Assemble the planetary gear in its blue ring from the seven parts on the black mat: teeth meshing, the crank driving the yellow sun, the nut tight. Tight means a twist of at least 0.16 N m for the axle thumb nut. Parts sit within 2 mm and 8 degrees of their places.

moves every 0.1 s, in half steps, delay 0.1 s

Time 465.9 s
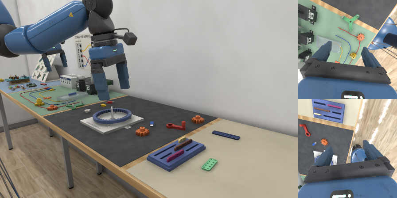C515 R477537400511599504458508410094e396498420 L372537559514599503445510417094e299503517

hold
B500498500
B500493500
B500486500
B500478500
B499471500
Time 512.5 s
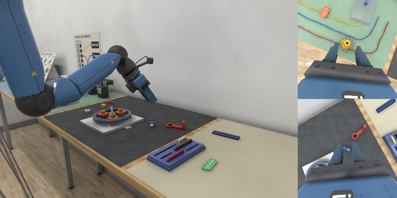C515 R506562466553581525542501409031e424536391 L330573563530583547584500446053e331537458

R599492473498528501500
R597492474497526499500
R589492474499522498500
R575492477500520500500
R554494485500514500500 L500500500
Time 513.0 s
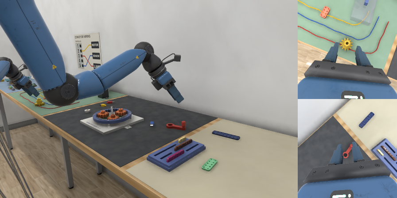C515 R532560459557582511519500402031e438532401 L331574563530583547584500446053e331537458

R535496490500510500500
R515496495
R504498499
hold
hold
hold
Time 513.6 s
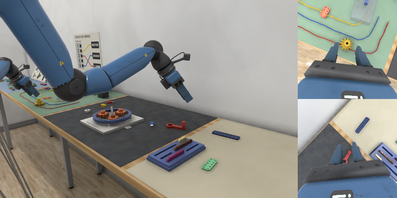C515 R538559457557582508513500401031e444530404 L331574563530583547584500446053e331537458

hold
L504508505
L506516511
L508526516
L511532519
L511530519
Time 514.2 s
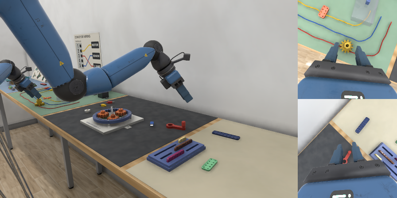C515 R538559457557582508513500401031e444530404 L332578566530583547584500446053e330537460

L510524516502500499484
L508520510
L507516508
L504508505
hold
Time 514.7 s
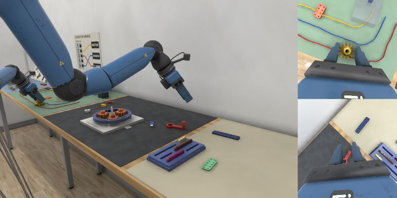C515 R538559457557582508513500401031e444530404 L335584569530583547584500446042e330536462

hold
L500498500500500500463
hold
hold
hold
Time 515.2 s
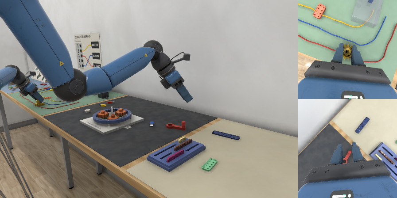C515 R538559457557582508513500401031e444530404 L335584569530583547584500446027e330536463

L498500501
hold
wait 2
L500486500
L502470499
L503446497
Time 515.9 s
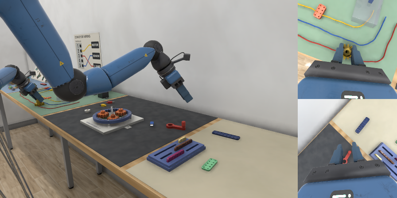C515 R538559457557582508513500401031e444530404 L334583570530583548584500446027e330536463

L508428493500502500500
L534434477500508500500
L562450460498512501500
L582472449500516500500
L588488443500518500500
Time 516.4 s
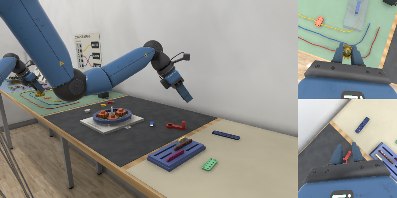C515 R538559457557582508513500401031e444530404 L342568565532583546582500442027e331537460

L589494440500520500500
L591494440499522498500
R500498500 L590496442499522498500
L590496442499522498500
L591494440499524498500
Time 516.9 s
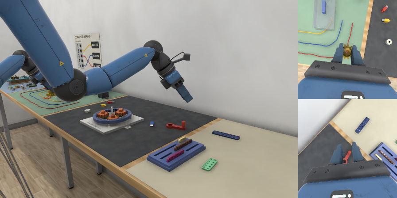C515 R538559457557582508513500401031e444530404 L367565549540583539570501428027e333537449

L591494440499524498500
L589494440500524500500
L589494440500524500500
L589494440499524498500
L589494440499524498500
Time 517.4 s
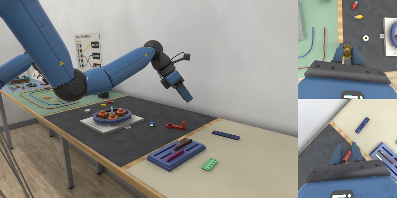C515 R538559457557582508513500401031e444530404 L391564533547583530552501415027e331537446

L589494440499524498500
L591494440497524499500
L589494440497522499500
L589494440499522498500
L588494438499520498500
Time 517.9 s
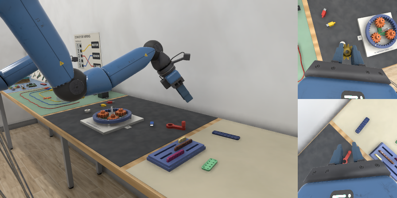C515 R538559457557582508513500401031e444530404 L416562516552583518533500405027e333537450

L588494438500520500500
L589494440500518500500
L589494440499518498500
L589492440499516498500
L587494441499514498500
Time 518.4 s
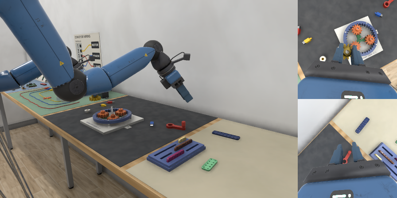C515 R538559457557582508513500401031e444530404 L440561500555583509515500401027e343536455

L578500446498514501500
L565506455498512501500
L538516476499506498500
L512524493
L500518500
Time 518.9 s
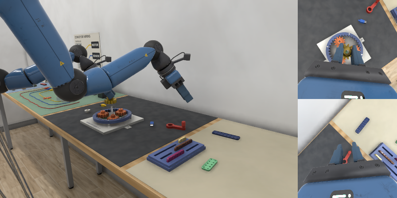C515 R538559457557582508513500401031e444530404 L459562487556583502505500400027e354534458

hold
hold
hold
hold
hold
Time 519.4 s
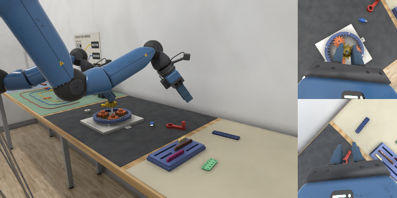C515 R538559457557582508513500401031e444530404 L459565487556583502505500400027e354534457

L500498500500498500500
L501498502500496500500
L501500502500496500500
L500500500500496500500
L500500500502496499500
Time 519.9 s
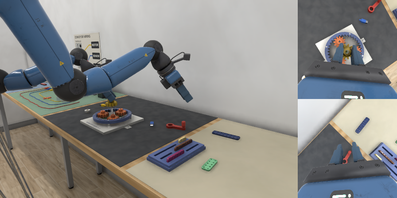C515 R538559457557582508513500401031e444530404 L459565488556583503507500400027e354534457

hold
L500502500500498500500
L500506500
L500508500
L498510501
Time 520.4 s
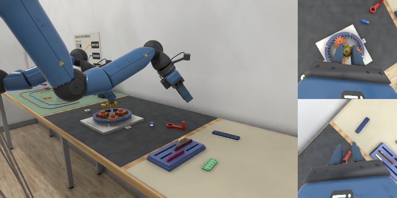C515 R538559457557582508513500401031e444530404 L459565488556583505509500400027e354534457

L498510501
L500510500
L500510500
L500510500
L500510500
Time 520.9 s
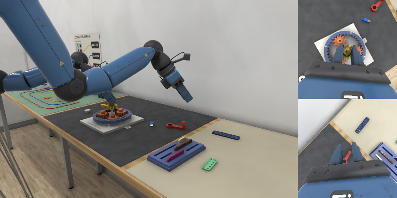C515 R538559457557582508513500401031e444530404 L459568488556583505509500400027e353535457

L500510500
L500510500
L500510500
L500510500
L500510500
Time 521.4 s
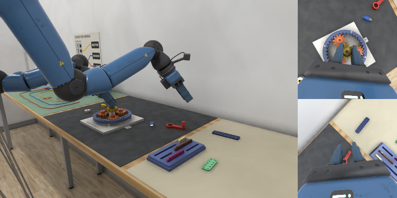C515 R538559457557582508513500401031e444530404 L459571488556583505509500400027e353535457

L500510500
L500510500
L500510500
L500510500
L500510500
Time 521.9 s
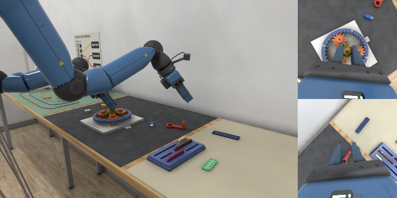C515 R538559457557582508513500401031e444530404 L459574488556583505509500400027e352535457

L500510500
L500510500
L500510500
L500510500
L500508500
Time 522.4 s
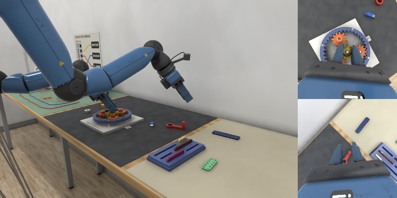C515 R538559457557582508513500401031e444530404 L459577488556583505509500400027e352535457

L500506500
L500504500
hold
hold
L500502500500500500512
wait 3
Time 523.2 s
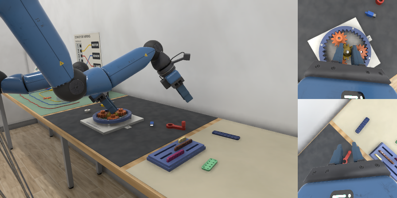C515 R538559457557582508513500401031e444530404 L459579488556583505509500400027e352535456

hold
hold
hold
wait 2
R489506504500502500527 L500484500
R475512507500504500500 L498466501
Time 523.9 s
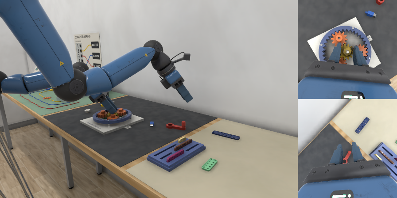C515 R538559457557582508513500401031e444530404 L459579488556583505509500400039e352535456

R453522513500508500500 L492444507500498500500
R437530519500512500500 L481428518
R422536524500514500500 L455442542500494500500
R418542525500516500500 L434466564499490503500
R434548524500514500500 L423480577499490503500
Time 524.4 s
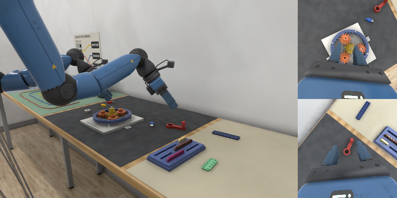C515 R522567462558582502503500400058e436533403 L452564494556583507513500401039e350535457

R457552518498510501500 L420486580501490502500
R486544509 L420490580501488502500
R507530502501502502500 L422490577499488503500
R508514499 L427488573501488502500
L434488564501488502500
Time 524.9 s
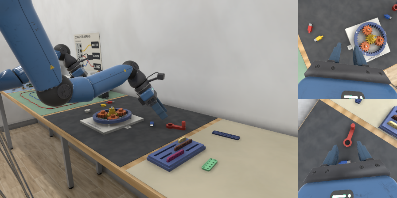C515 R515578465557582497496500400058e433533403 L431560515554583512523499403039e343536458

L449494548501490502500
L469496531501494502500
L485498516
hold
hold
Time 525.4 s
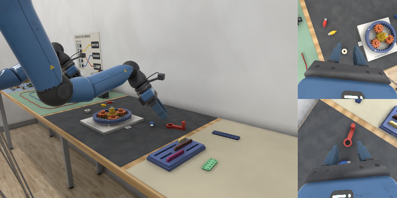C515 R515578465557582498496500400058e433533403 L421559525552584515529500404039e341536459

hold
R506508498
R512516498
R519526500
R523532500
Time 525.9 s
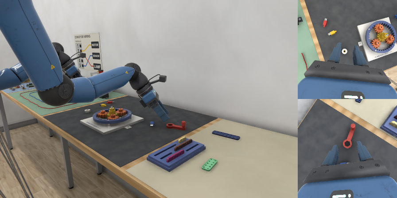C515 R517580465557582498496500400058e434533403 L421559525552584516529500404039e341536459

R521530499
R517524500500500500484
R513518500
R510514498
R506508498
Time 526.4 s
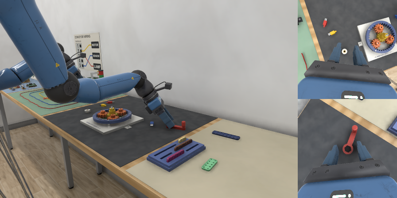C515 R522588465557582497496500400058e437532406 L421559525552584516529500404039e341536459

hold
hold
R498500501502500499460
R498500501500500500460
R500500500500500500469
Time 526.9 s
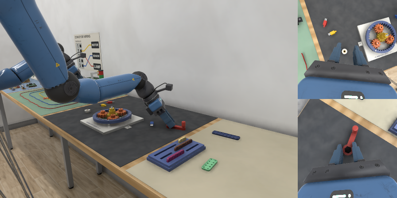C515 R523588465557582498496500400031e437531406 L421559525552584516529500404039e341536459

R500500500
hold
hold
R500486500
R500468500
R498444501
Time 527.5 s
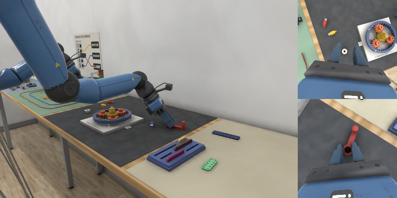C515 R523587465557582498496500400030e437532406 L421559525552584516529500404039e341536459

R492428501500498500500
R472432510500488500500
R452446520498476501500
R436462528498468501500
R426478531500466500500
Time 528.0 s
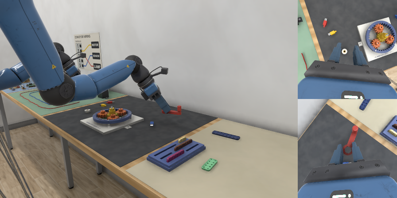C515 R517571467557582503506500400030e434533403 L421559525552584516529500404039e341536459

R422484530500464500500
R420484531500464500500
R420486531500464500500
R420488533500464500500
R422492532503462501500
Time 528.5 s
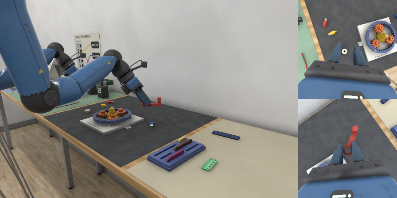C515 R495566475553582522539499408030e425536395 L421559525552584516529500404039e341536459

R424494530501462502500
R425496529500464500500
R425496529500464500500
R423498528501464502500
R425498527501464502500
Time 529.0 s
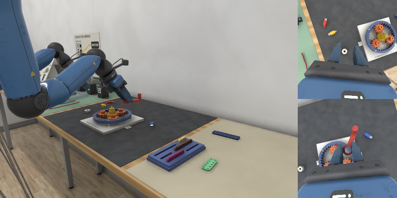C515 R474564483542582539568499427030e420537389 L421559525552584516529500404039e341536459

R432502524500468500500
R445510520500474500500
R468520512501484502500
R489526504
R500518500
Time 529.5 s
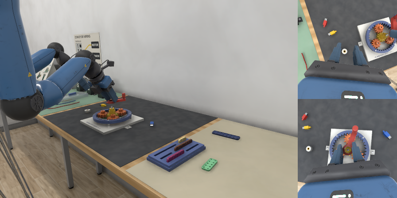C515 R458566489530582548585500447030e418537386 L421559525552584516529500404039e341536459

hold
hold
hold
R500502500
R498506501502500499500
R498508501
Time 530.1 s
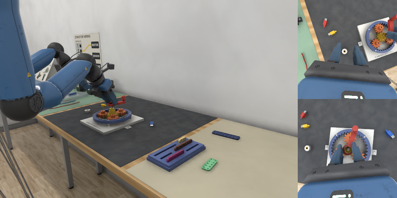C515 R458569489530582548585500447030e418537386 L421559525552584516529500404039e341536459

R500508500
R500510500
R500510500
R500510500
R500510500
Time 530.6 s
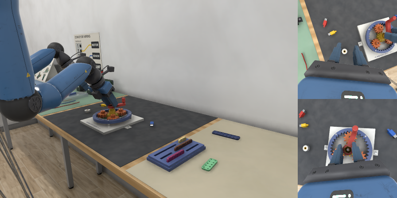C515 R458572489530582549585501447030e418537385 L421559525552584516529500404039e341536459

R500508500
R499510498
R499510498
R500508500
R500504500
